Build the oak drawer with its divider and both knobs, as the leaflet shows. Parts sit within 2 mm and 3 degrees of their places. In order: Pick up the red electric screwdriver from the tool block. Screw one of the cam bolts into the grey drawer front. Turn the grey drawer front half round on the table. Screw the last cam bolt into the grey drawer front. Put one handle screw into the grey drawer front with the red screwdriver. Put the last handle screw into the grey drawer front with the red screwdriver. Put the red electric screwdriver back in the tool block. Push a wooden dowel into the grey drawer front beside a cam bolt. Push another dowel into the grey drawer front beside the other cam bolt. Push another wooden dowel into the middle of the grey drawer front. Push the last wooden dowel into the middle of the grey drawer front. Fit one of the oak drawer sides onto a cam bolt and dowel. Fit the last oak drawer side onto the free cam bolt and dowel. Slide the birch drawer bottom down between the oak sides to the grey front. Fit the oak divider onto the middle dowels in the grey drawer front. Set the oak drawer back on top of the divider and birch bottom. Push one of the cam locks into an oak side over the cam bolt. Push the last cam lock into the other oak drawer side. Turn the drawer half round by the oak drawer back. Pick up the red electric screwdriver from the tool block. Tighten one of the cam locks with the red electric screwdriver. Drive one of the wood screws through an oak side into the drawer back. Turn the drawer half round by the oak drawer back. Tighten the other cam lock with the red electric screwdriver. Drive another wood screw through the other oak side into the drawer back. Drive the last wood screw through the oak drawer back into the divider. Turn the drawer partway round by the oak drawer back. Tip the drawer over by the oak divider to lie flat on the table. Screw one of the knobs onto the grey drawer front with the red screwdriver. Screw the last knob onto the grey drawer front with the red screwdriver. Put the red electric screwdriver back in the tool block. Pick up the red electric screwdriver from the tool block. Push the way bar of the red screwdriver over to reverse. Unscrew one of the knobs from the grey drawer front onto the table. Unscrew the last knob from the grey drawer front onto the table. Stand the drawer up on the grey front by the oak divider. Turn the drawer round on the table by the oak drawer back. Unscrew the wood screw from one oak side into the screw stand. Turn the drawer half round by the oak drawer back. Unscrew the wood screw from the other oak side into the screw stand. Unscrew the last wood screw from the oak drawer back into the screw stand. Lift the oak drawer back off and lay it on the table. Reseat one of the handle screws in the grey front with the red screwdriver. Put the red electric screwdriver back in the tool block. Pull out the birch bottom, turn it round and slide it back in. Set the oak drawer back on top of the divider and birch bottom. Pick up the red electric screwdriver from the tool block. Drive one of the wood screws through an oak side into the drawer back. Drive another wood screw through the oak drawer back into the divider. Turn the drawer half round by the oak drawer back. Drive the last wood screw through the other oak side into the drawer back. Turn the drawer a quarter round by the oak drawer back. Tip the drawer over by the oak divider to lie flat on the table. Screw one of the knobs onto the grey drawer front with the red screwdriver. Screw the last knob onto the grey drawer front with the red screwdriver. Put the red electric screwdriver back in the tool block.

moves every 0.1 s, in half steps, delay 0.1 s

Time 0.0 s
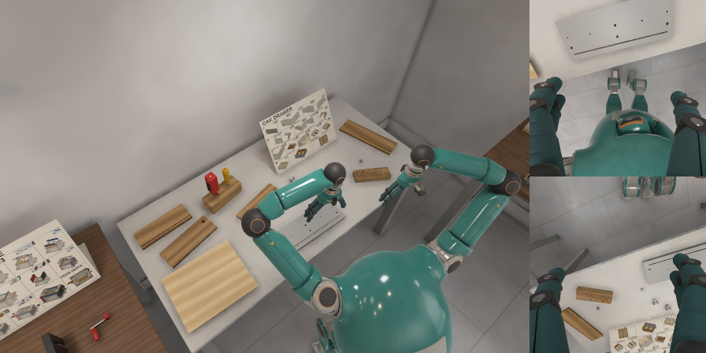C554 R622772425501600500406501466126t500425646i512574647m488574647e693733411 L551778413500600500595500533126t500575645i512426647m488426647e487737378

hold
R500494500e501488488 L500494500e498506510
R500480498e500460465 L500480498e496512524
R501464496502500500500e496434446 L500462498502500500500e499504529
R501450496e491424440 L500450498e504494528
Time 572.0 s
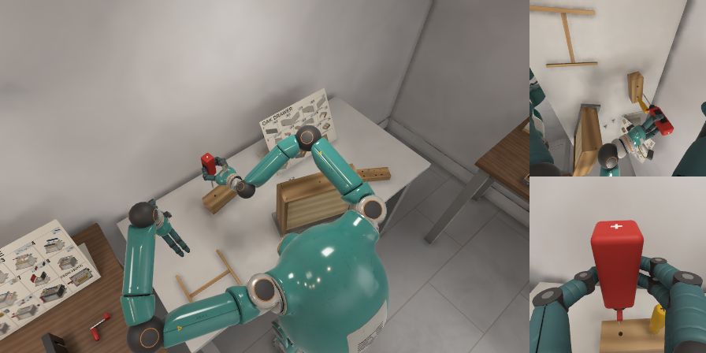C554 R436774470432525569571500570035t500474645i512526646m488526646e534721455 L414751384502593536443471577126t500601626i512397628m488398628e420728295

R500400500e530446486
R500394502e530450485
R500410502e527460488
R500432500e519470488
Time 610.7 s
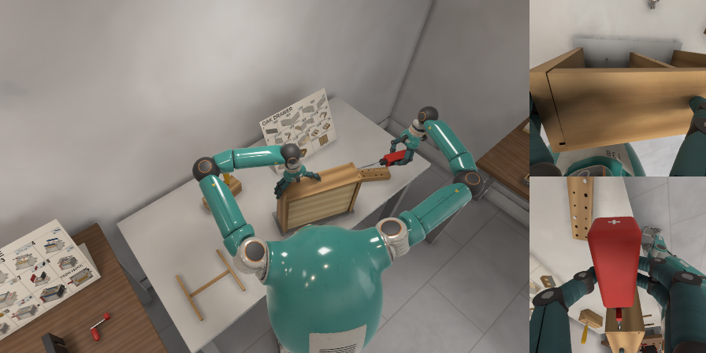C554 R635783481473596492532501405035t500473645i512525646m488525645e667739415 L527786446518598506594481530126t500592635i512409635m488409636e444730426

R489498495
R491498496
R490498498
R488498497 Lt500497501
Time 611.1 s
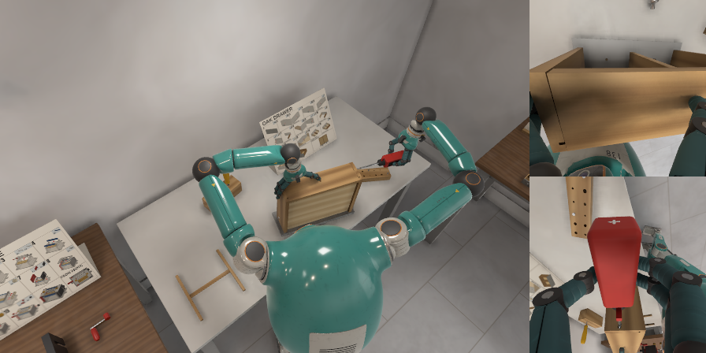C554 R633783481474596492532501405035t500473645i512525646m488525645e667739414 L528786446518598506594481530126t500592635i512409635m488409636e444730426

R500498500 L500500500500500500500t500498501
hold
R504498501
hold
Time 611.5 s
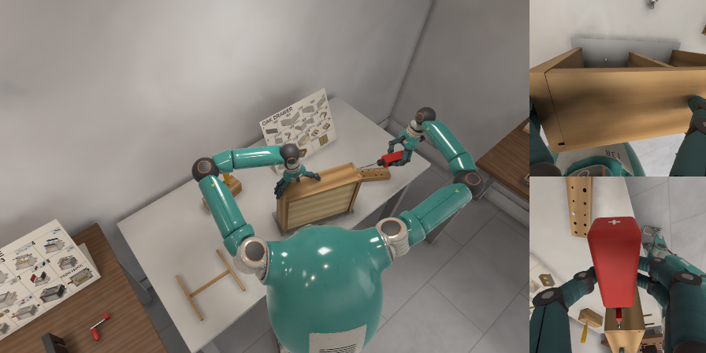C554 R632783480473596492532501405035t500473645i512525646m488525645e667739414 L528786446519598506593480530126t500591635i512409635m488409635e443730425

hold
Lt500499500
R498498500
R492498498
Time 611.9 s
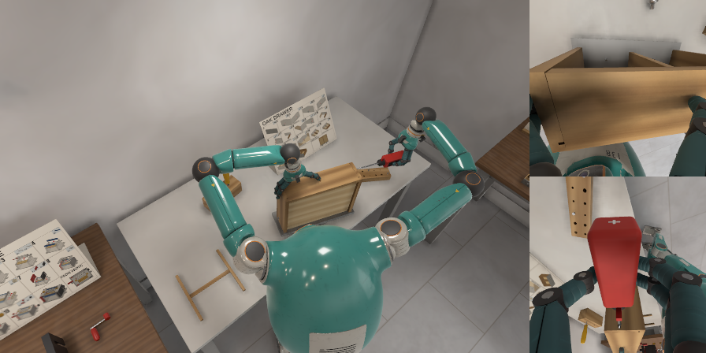C554 R632783480473596492532501405035t500473645i512525646m488525645e667739414 L528786446519598506593480530126t500591635i512409635m488409635e443730426

R486498497
R487496495
R485496494
R481496495 Lt500500501i500500501
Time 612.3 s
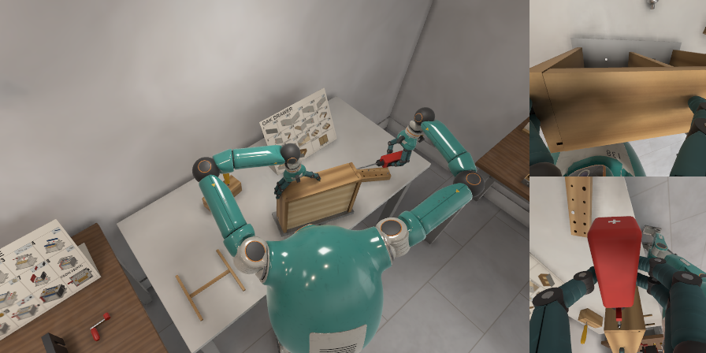C554 R631783480474596492532501405035t500473645i512525646m488525645e667739414 L528786446518598506594481530126t500591635i512409635m488408635e443730426

R481498495
R481498493 Li500502502m500503502
R483498494 Lt500499500m500505503
R481498495 Lt500499500i500506504
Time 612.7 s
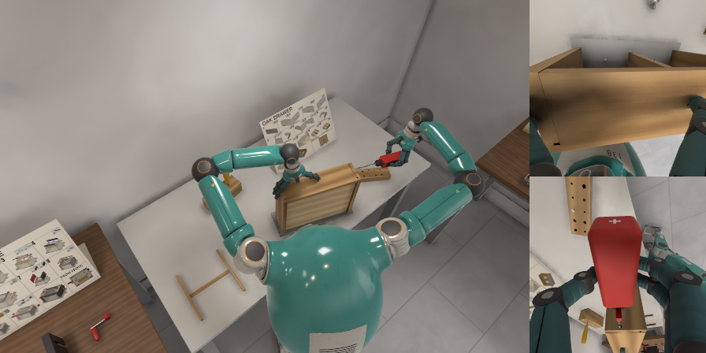C554 R630783479474596493531501405035t500473645i512525646m488525645e667739414 L527786446518598506593481530126t500592635i512405633m488406633e443730425

R479498495 Li500507504m500506504
R479498493t500544474i500465485m500466485 Li500507505m500507504
R479496493 Li500508505
R479498495 Lt500500501i500508505m500508505
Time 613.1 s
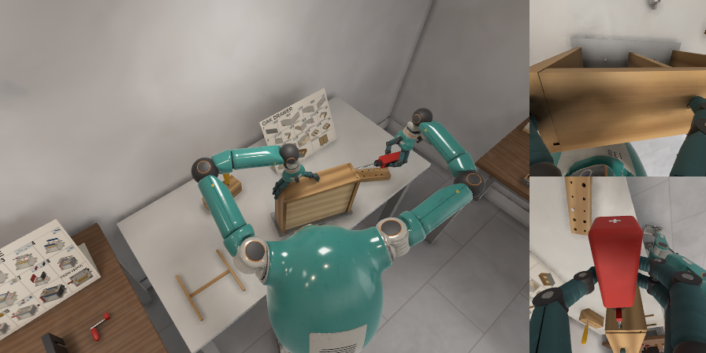C554 R629783479474596493531501405035t500473645i512525646m488525645e667739414 L526786446518598506594481530126t500592634i512406633m488406633e443730425

R477498495 Li500509506m500508505
Li500510506
R477498495 Lm500509505
Li500511507m500509506
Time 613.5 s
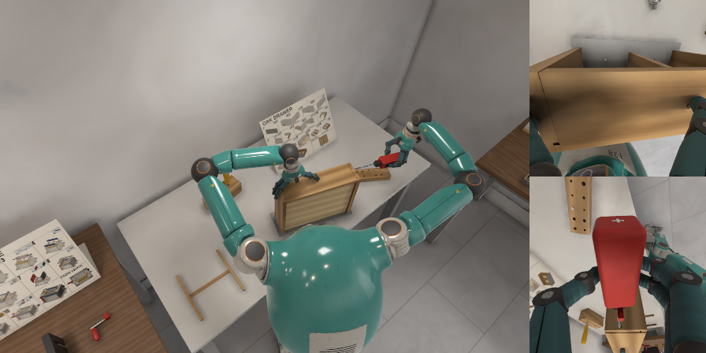C554 R628783479474596493531501405035t500475644i512527647m488526646e667739414 L526786446518598506594481530126t500593634i512406633m488407634e442730425

R477498495 Lm500510506
Lt500498500i500511507
R477496495 Li500512507m500511506
Li500513508m500511507
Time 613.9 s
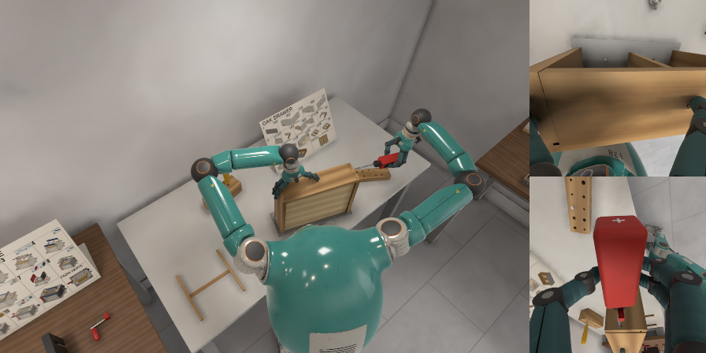C554 R628783479475596493531501405035t500475644i512527647m488527647e667739414 L526786446518598506594481530126t500593634i512406633m488407634e442730425

R477498495 Lt500498501m500512507
Li500514508
R477498495
Li500515508m500513507
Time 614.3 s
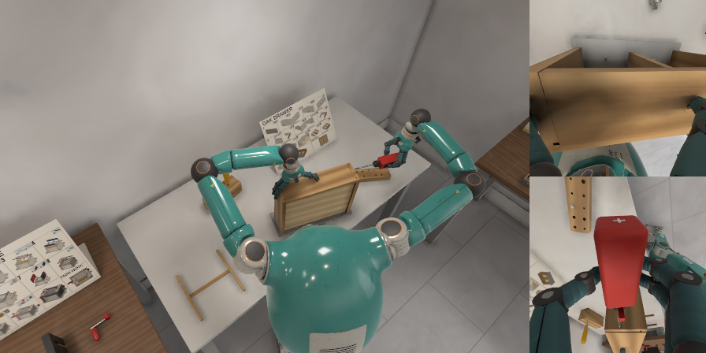C554 R627783479475596493531501405035t500475644i512527647m488527647e667739414 L526786446518598506594481530126t500592634i512407634m488407634e442730425

R477498495 Lm500513508
R477498495 Lt500498502i500515509m500513508
R477498495 Li500514508m500513508
R477498495
